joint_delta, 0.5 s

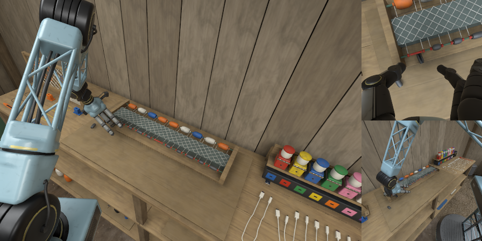R joints 8 49 26 106 -77 40 -146, 770 61 108, 30 -29 -91, -74 -67 -3, 80, tips 0 -53 176, 30 123 158, 0 50 178, -30 125 157. Torso joints 604. Base. Camera -111 -324 878, 76 -4 -65, 1 -100 7

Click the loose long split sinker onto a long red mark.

R511493497521460459484464t500519500i500501499m500480500r500500500 B500500500
